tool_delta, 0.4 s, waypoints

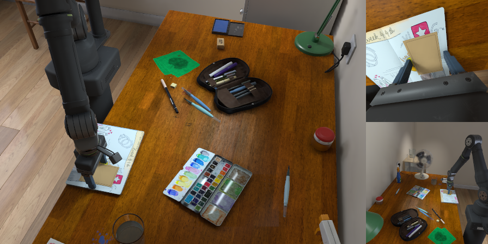R -254 881 572, 1 100 0, -21 0 -98, 82. Camera 903, 1 75 66, 100 -1 0

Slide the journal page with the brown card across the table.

R479512507500499500501
